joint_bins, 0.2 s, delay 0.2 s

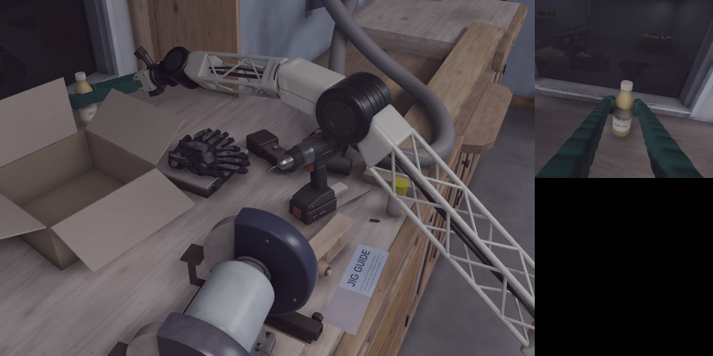R joints 9 50 50 43 18 -47, 1510 -137 99, 92 7 -39, 8 -100 0, 53. Torso joints 227. Camera 303 872 822, 40 -71 -57, -87 -49 0

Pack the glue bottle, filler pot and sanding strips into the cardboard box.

128 125 122 112 135 145 59 128
